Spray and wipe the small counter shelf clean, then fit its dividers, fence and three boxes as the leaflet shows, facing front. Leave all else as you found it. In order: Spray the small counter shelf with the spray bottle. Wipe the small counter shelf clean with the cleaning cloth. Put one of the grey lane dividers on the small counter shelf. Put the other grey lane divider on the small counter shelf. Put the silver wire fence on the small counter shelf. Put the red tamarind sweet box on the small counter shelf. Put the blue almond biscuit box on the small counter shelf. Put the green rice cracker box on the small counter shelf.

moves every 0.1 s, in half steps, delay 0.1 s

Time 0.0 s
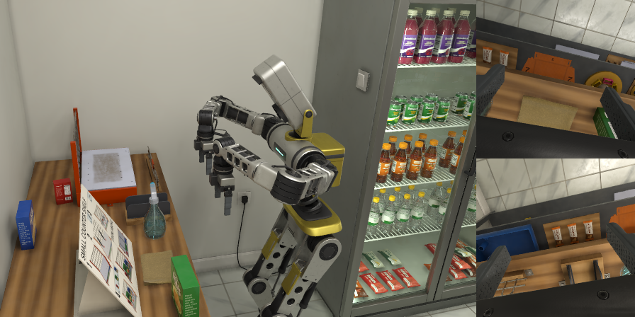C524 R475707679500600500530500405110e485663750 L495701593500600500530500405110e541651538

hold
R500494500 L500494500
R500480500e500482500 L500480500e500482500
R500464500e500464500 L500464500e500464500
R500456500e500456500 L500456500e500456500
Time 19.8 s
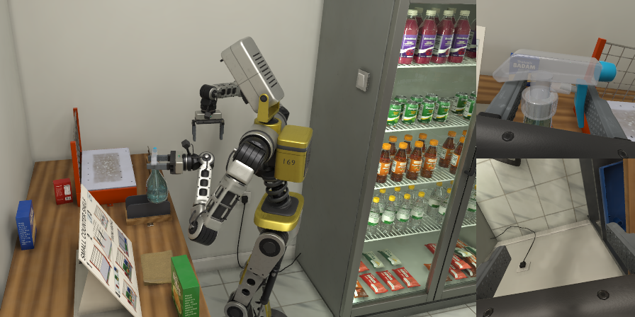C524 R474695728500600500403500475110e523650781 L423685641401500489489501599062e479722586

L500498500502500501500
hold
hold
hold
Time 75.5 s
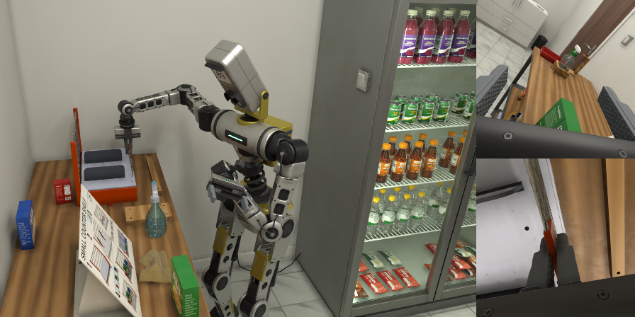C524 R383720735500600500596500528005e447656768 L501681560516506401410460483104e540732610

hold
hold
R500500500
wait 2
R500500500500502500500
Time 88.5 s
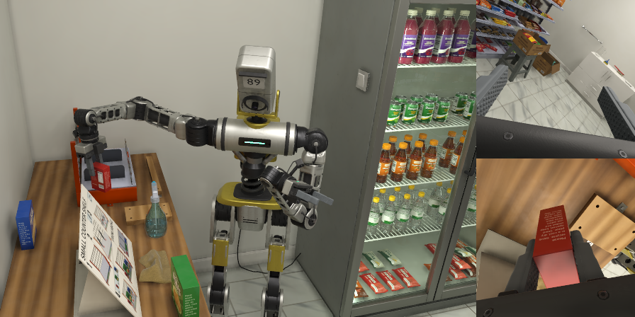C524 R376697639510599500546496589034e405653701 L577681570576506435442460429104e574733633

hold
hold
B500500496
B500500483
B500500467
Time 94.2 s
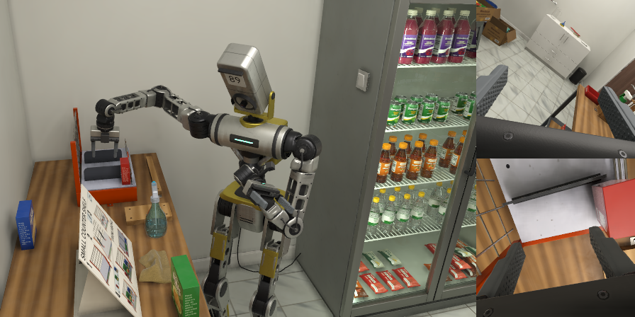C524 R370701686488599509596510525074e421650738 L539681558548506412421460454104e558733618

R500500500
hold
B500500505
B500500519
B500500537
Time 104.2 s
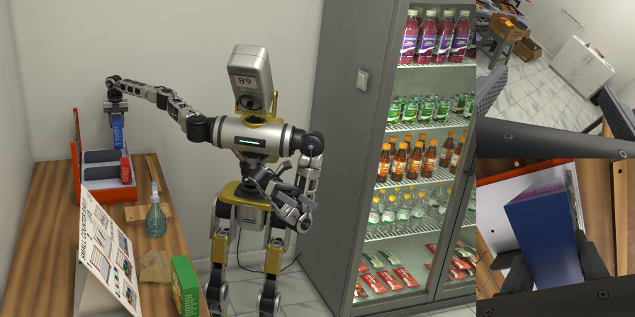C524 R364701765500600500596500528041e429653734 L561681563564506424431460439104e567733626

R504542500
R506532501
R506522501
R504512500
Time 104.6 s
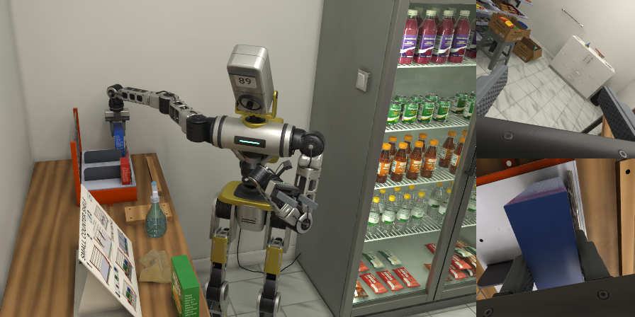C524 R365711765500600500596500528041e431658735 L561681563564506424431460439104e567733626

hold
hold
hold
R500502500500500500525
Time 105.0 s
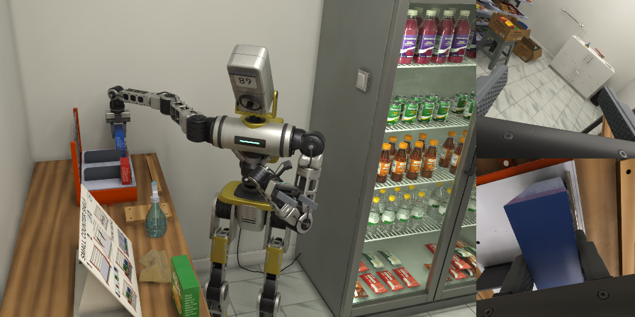C524 R366712765500600500596500528041e432658736 L561681563564506424431460439104e567733626

hold
hold
hold
R499482502
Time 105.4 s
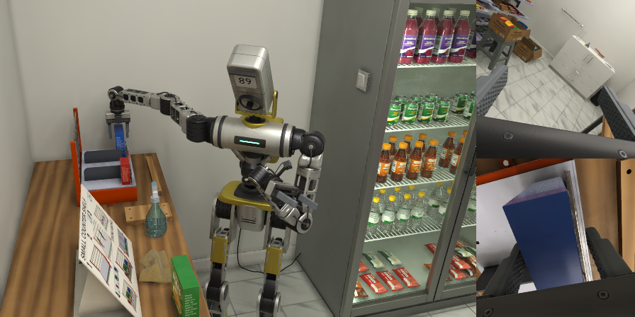C524 R366712765500600500596500528066e432658736 L561681563564506424431460439104e567733626

R499450502
R496424494500496500514
R492408480501492498500
R481422457501486494500
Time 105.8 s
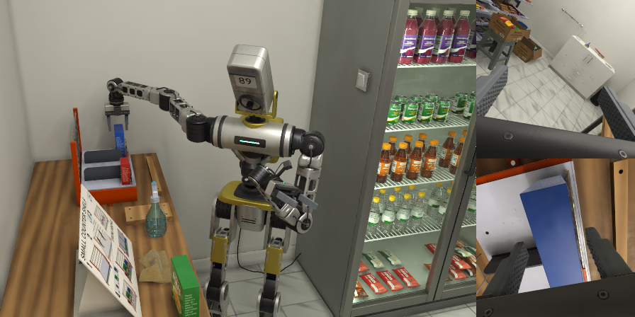C524 R365700765500600500595500530079e431653735 L561681563564506424431460439104e567733626

R466458428503474490500
R461486406503468488500e469492476
R469496394505470489500e479496483
R485498393504472491500e491496491
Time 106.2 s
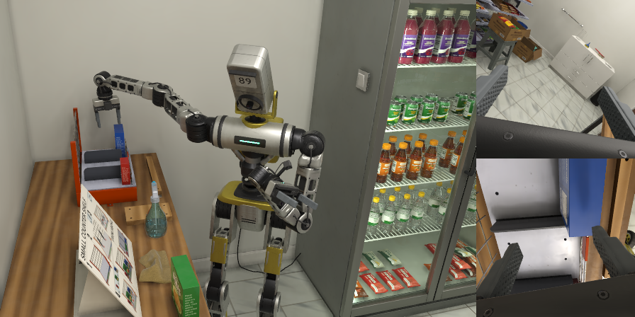C524 R359691748507600503588493547080e425647730 L561681563564506424431460439104e567732626

R501500392502472492500e499496497
R514500392500470496500e508498506
R526502395498466499500e518502513
R537502400496464500500e517506515
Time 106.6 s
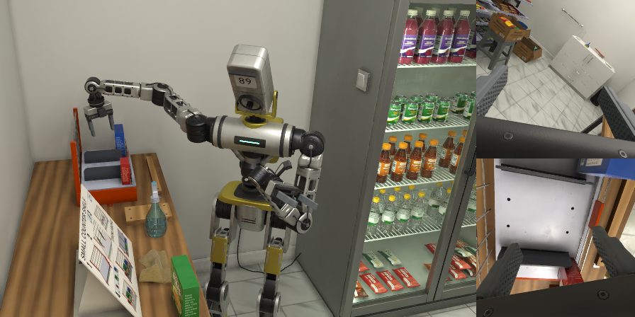C524 R359691724510599507574488566080e424646729 L561681563564506424431460439104e567733626

R542504403495462502500
R542504403495462502500
R542504403495462502500
R542504403495462502500
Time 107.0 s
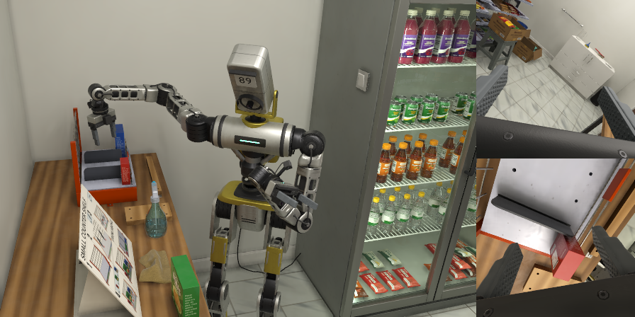C524 R368692703507600507553490584080e428646732 L561681563564506424431460439104e568732626

R542504403493462501500e489512495
R540504402494462499500e477514487
R540504402496462500500e473510483
R542502403495462502500e469502476
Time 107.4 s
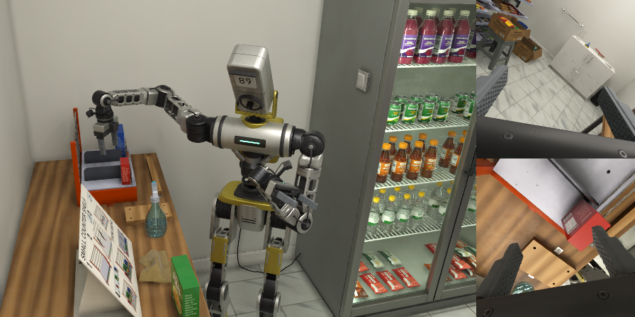C524 R377693682504600506526493596080e425648731 L561681563564506424431460439104e567733626

R542502403495462502500e469484472
R541504405496462503500
R542506403497462501500
R542504403496462500500
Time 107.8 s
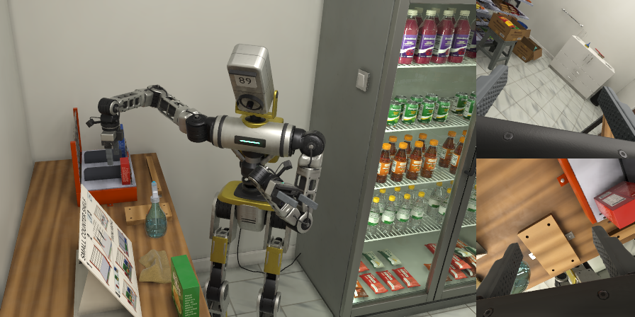C524 R387694660500600504498496600080e418646724 L561681563564506424431460439104e568732626

R544504404495462502500
R546504404495462502500
R549506403495462502500
R550508404495462502500
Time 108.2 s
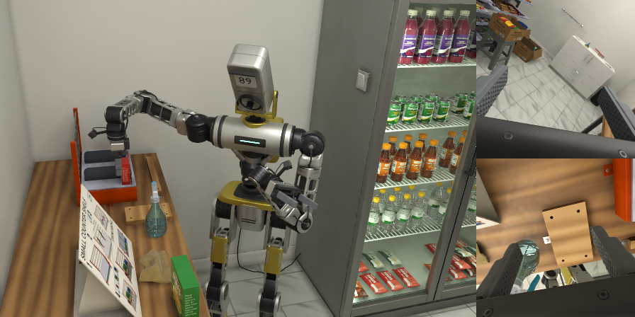C524 R396694639498600501469499595080e407649712 L561681563564506424431460439104e568732626

R550508404495462502500
R553508403495462502500
R555510404495462502500
R557512405495462502500
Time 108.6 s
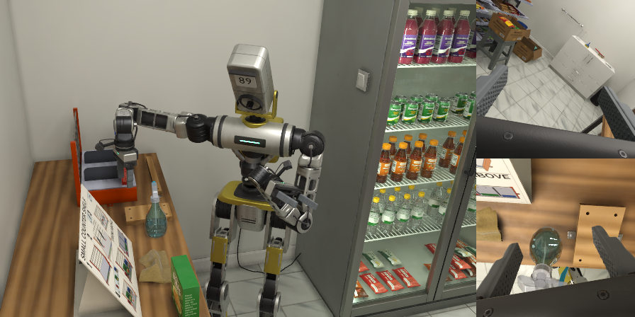C524 R408696618497600497443501582080e396656692 L561681563564506424431460439104e568732626

R558510406495464502500e487536389
R561510405495464502500e496528392
R561510405492462503500
R560512407493462501500
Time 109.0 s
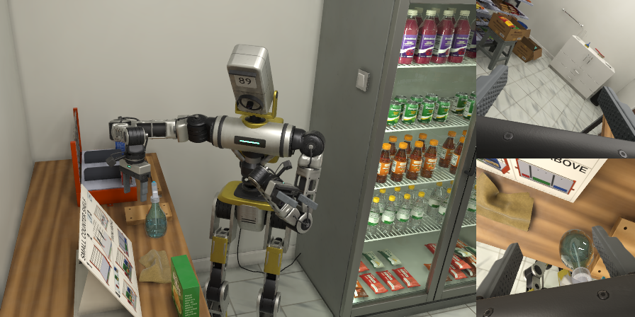C524 R423699594497600491420503560080e394665661 L561681563564506424431460439104e567733626

R562512408495462502500
R563512406495462502500
R561512405493462501500
R560514407493462501500
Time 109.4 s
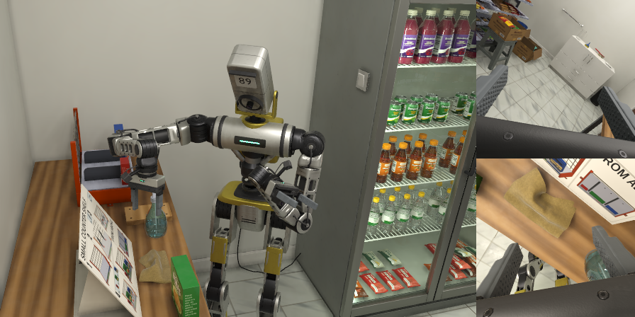C524 R435701576499599488407504537080e399669644 L561681563564506424431460439104e567733626

R560514407494464504500
R561512405492464503500
R561510405493462501500
R560512407495462502500
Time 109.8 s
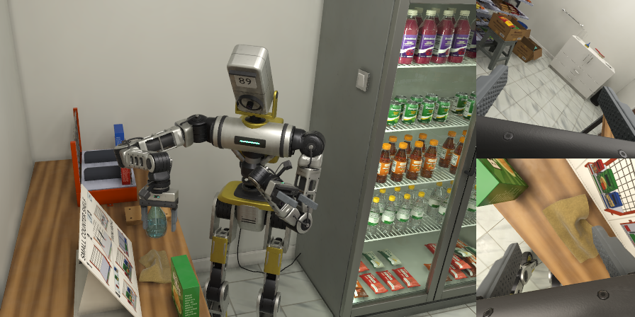C524 R450704553502599484400503506080e413670621 L561681563564506424431460439104e567733626

R560512407493462501500
R559512409493464501500
R557510410492464503500
R551510422495468502500
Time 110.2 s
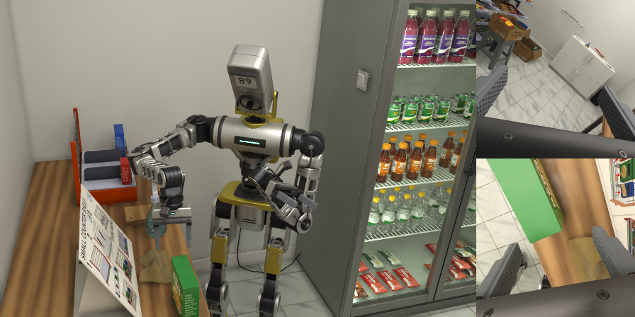C524 R463707533505598481403501478080e429668607 L561681563564506424431460439104e567733626

R538508440496476500500
R520504463496486500500
R505502485
hold
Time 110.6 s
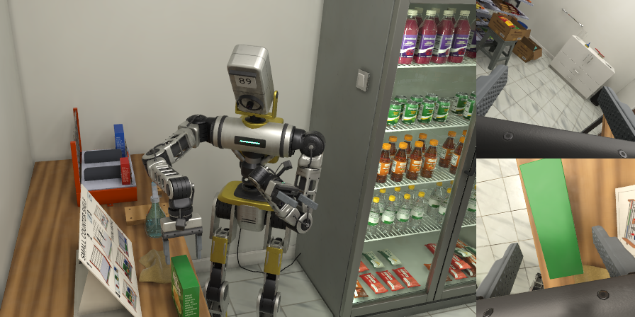C524 R469708525507598480406500466080e439667602 L561681563564506424431460439104e567733626

hold
hold
hold
R500522496
R501544494
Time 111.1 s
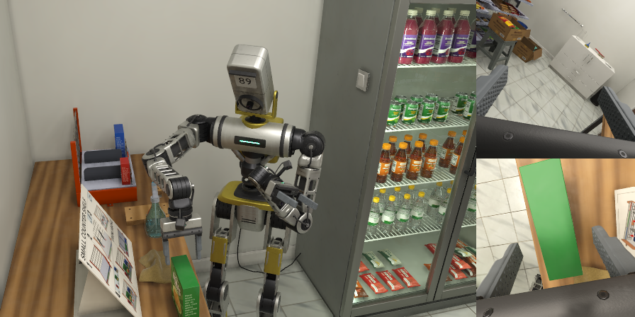C524 R469708525507598479406500466080e439667602 L561681563564506424431460439104e567733626

R503554493
R504554491
R504554491
R503552493
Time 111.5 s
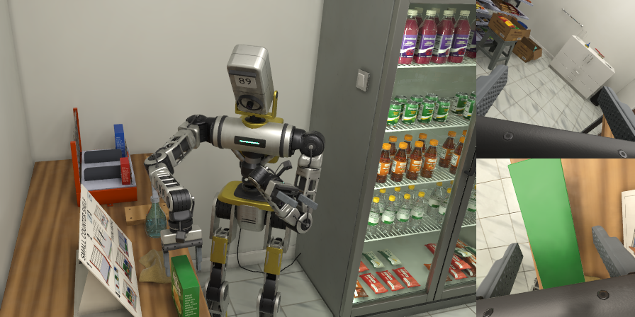C524 R469718523507598480406500466080e441671602 L561681563564506424431460439104e567733626

R503548495
R503540495
R500522496
R501506498
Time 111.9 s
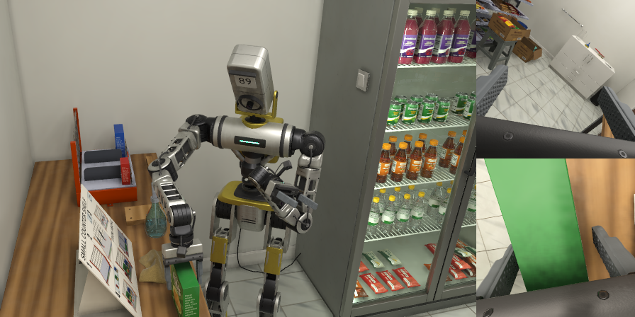C524 R470729522507598480406500466080e444675602 L561681563564506424431460439104e567733626

R500500500
R500500500500500500462
hold
hold
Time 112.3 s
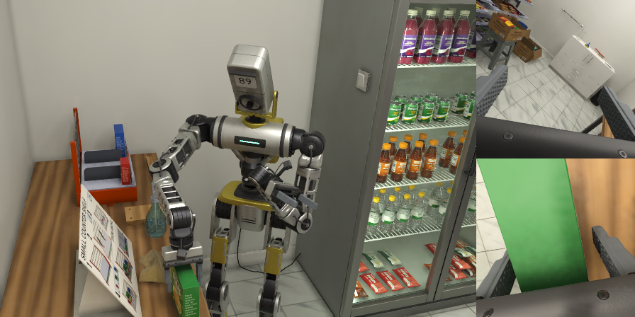C524 R470730521507598480406500466066e444676601 L561681563564506424431460439104e567733626

hold
hold
hold
R500470500
R498440504500504500500
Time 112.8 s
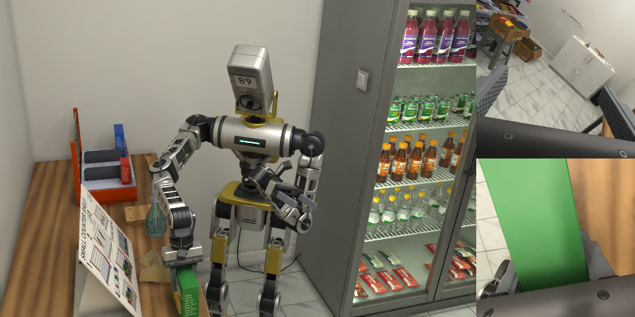C524 R470728521507598480406500466047e444675601 L561681563564506424431460439104e567733626

R490428515498514499500
R483436527498524499500
R477454533501532498500
R476470537501536498500
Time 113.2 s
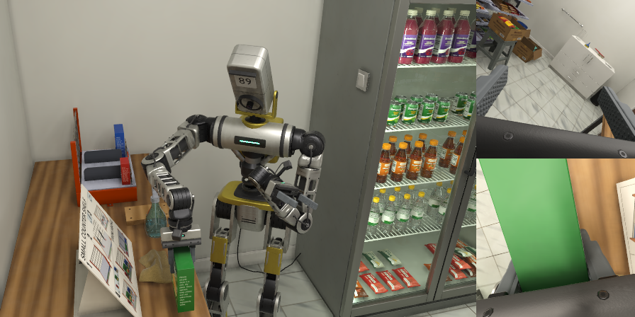C524 R467715525505597478402500479047e438671603 L561681563564506424431460439104e567733626

R475478539501536498500
R475478539501536498500
R475478539500538500500
R474478541500538500500
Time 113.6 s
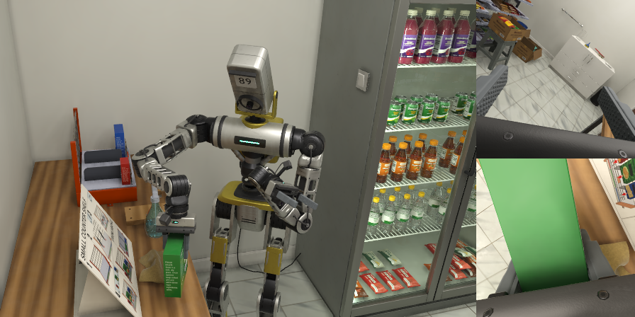C524 R461710535499597477401501511047e427670609 L561681563564506424431460439104e567733626

R474476541499536497500
R473474542499536497500
R471472546500538500500
R471468551500538500500
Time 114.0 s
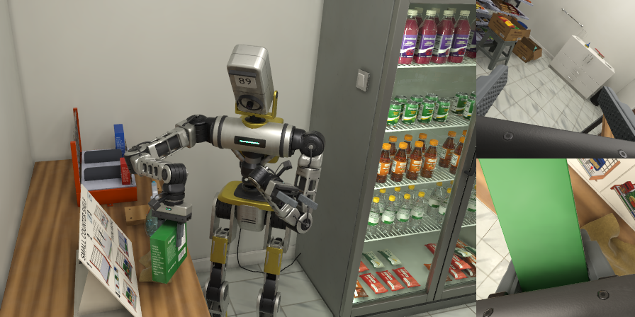C524 R456705543494597477406502535047e421670613 L561681563564506424431460439104e567733626

R470464554501536498500
R467460555501536498500e465474532
R465456559500536500500e459454538
R465454563500538500500e460444541
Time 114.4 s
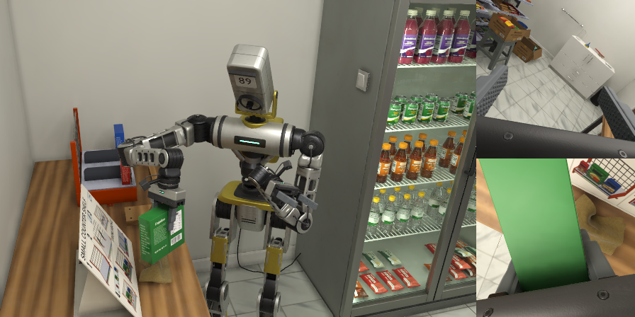C524 R449697555489597479419503559047e414667620 L561681563564506424431460439104e567732626

R464452567501538498500e464440547
R463446569500536500500e464432556
R461444572502536501500e469432560
R460440574503538499500e473436565
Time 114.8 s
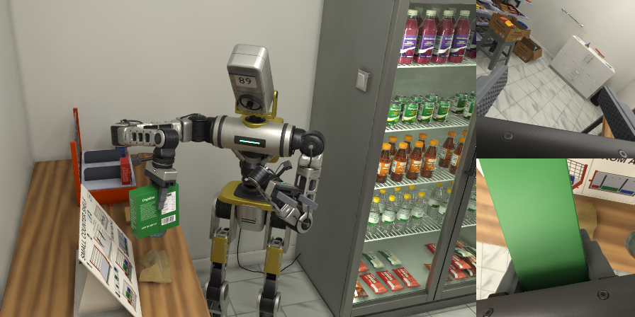C524 R441686570483597482439504579047e405654630 L561681563564506424431461439104e568732626

R461442577501536498500e479444567
R464444571500534500500e484450566
R471454557500528500500e490462553
R478468541502520501500e495472538
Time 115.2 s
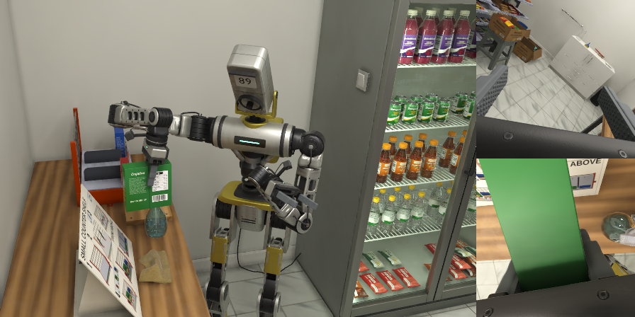C524 R432673587479597488464504593047e400640647 L561681563564506424431460439104e567733626

R488484521
R497494505500502500500
hold
hold
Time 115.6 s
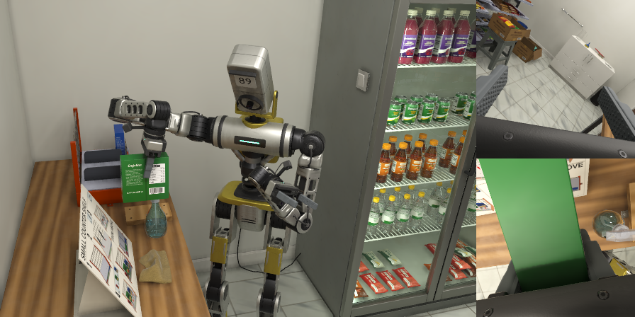C524 R431671590479597489468504595047e400638650 L561681563564506424431460439104e567733626

B500500499
B500500493
B500500482
B500500470
R497498501 L497500501 B500500458
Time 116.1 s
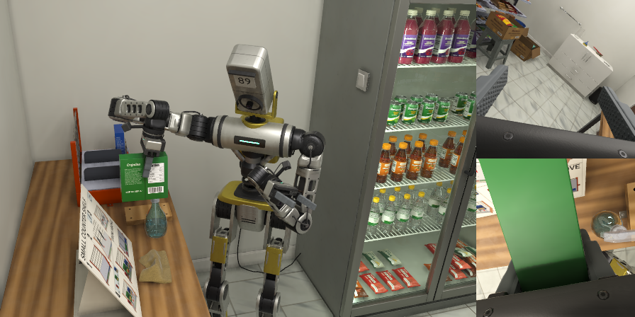C524 R429671592478597489470504595047e399638653 L559681562562506422430460441104e566733625

B500500447
R499498502 B500500438
B500500432
R501500503 B500500428
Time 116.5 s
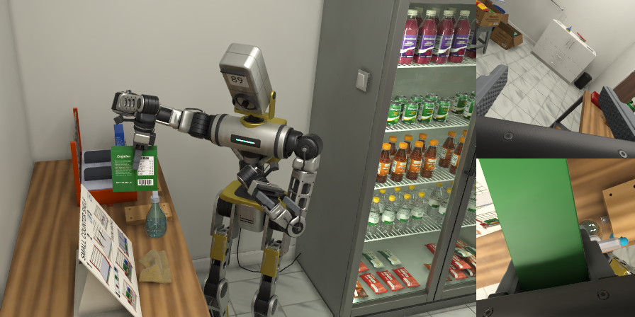C524 R418671607477597493485504599047e398638673 L542681558550506414422460452104e559732619

R499500502 B500500425
L498500499 B500500425
B500500427
B500500431
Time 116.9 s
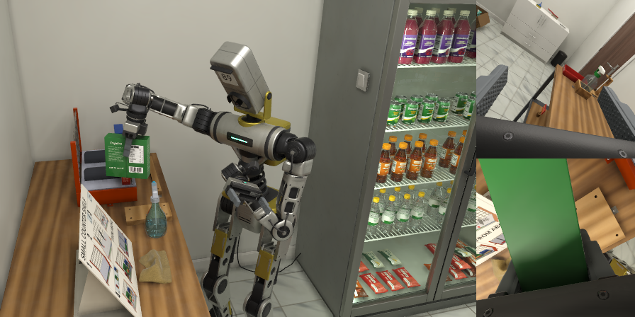C524 R406671637476597499511504599047e405638708 L513681558527506404412461473104e544732611

B500500437
L502500501 B500500446
R501498498 L503500499 B500500456
L503500499 B500500467
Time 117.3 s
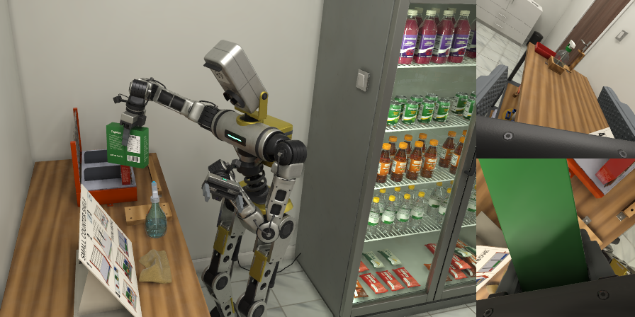C524 R402671657476597503527504596047e411638724 L495681561510506401409460488104e536732609

B500500479
R501500498
R502500496 L503500499
hold
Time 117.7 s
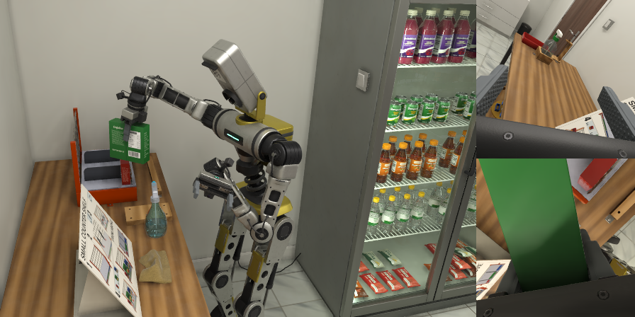C524 R402671665476597504534504594047e415638732 L488681564503506400408460495104e532732609

R500498500
hold
hold
hold
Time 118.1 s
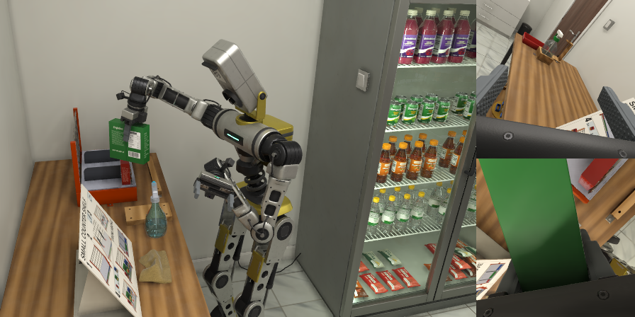C524 R402671665476597504533504594047e415638731 L489681563503506400408460494104e532733609

R499504526500510500500
R494510555499520497500
R487514574500528496500
R483516583500532496500
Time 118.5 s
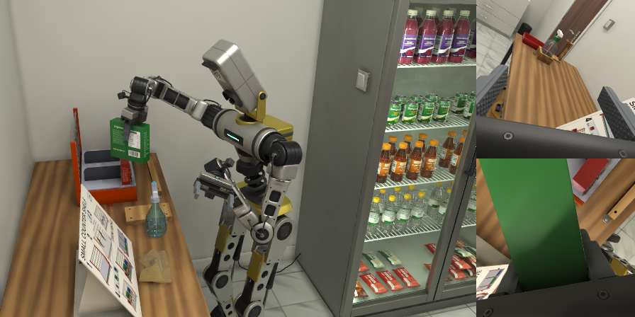C524 R401673672478597506543504590047e418642739 L489681563503506400408460494104e532733609

R477514584502534496500
R471512584501536498500
R462508579501536498500
R456506579501534498500e527512537
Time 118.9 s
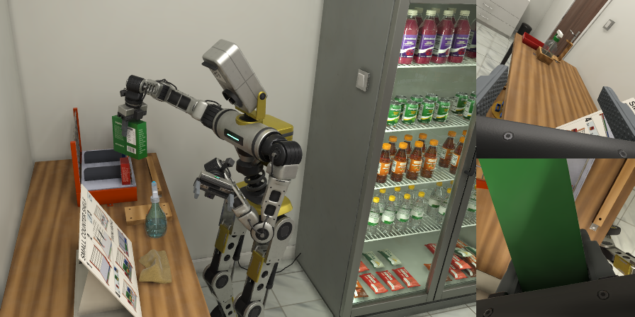C524 R396676688482598511562503578047e422647748 L489681563503506400408460494104e532733609

R450504576503534499500e525504532
R447502574502536501500e518504522
R444502571503536499500e510502511
R444500571503534499500e509496509
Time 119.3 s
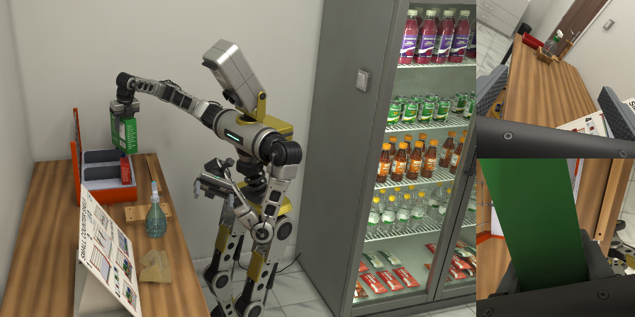C524 R386677705487598516581501559047e427649755 L489681563503506400408460495104e532733609

R446506572502534501500
R452516568501534503500
R472544553502526501500
R495564533502516501500
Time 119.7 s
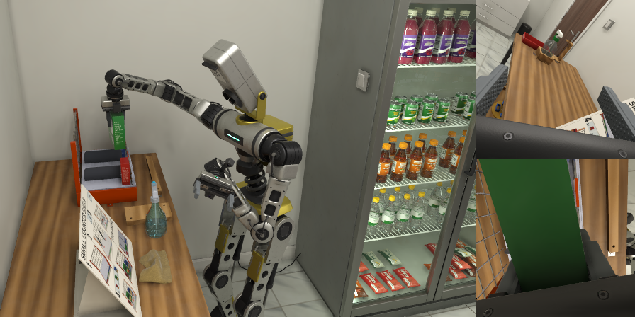C524 R374680722493598519594500533047e429652757 L488681563503506400408460495104e532733609

R509560513502508501500
R514544502
R510522498
R503506499
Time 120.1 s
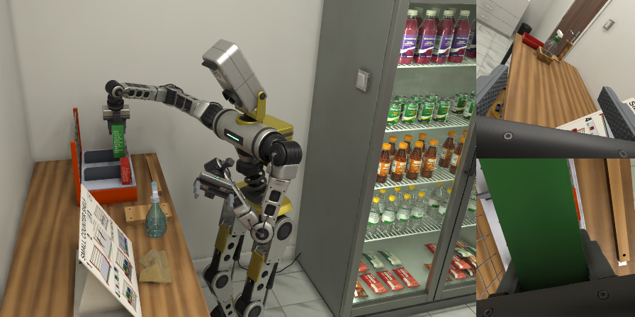C524 R375692725494598521596500528047e431656760 L488681563503506400408460494104e532733609

hold
hold
R502522501
R502548501
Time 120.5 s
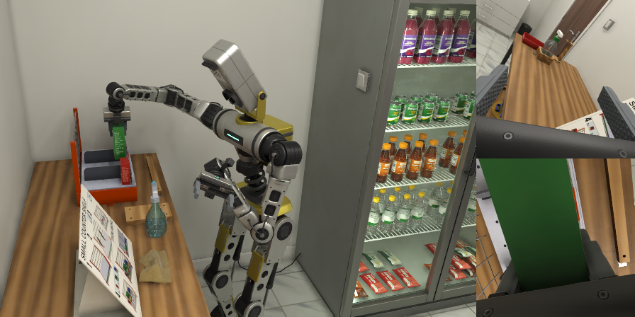C524 R376694725494598521596500528047e432657761 L489681563503506400408460494104e532733609

R504562502
R504560500
R504550500
R504540500
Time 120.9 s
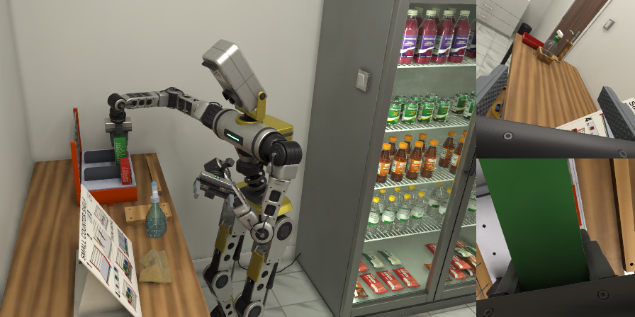C524 R376706726494598521596500528047e433659762 L488681563503506400408460494104e532733609

R506532501
R506524501
R504512502
hold
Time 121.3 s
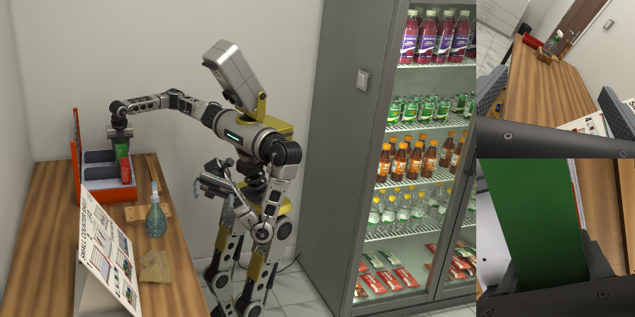C524 R377712726494598521596500528047e434661763 L488681563503506400408460494104e532733609

hold
R500502500500500500525
hold
hold
hold
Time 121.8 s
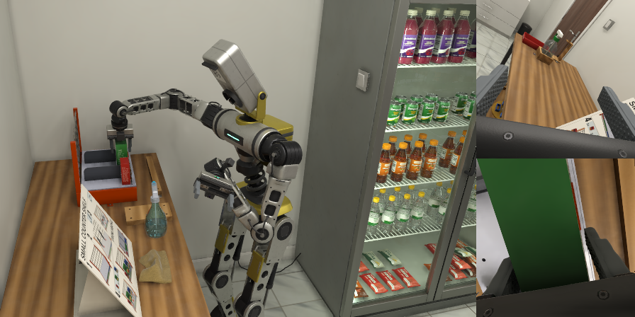C524 R377713726494598521596500528072e434661763 L489681563503506400408460494104e532733609

R501482498494500499500
R502452492485500495500
R504424487475500492500
R506404483467500491500
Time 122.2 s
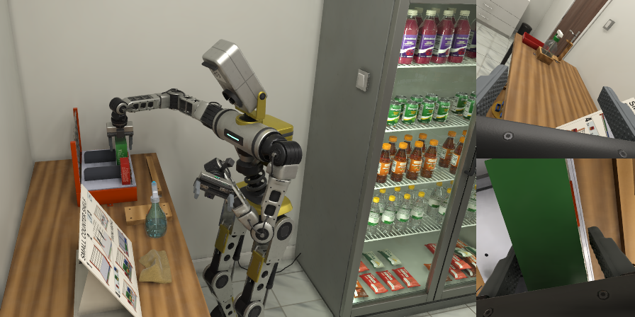C524 R378708725495599515596500528072e435661763 L488681563503506400408460494104e532733609

R519408474466500493538
R544428455471500501500
R566452441478498509500
R578470435484498515500
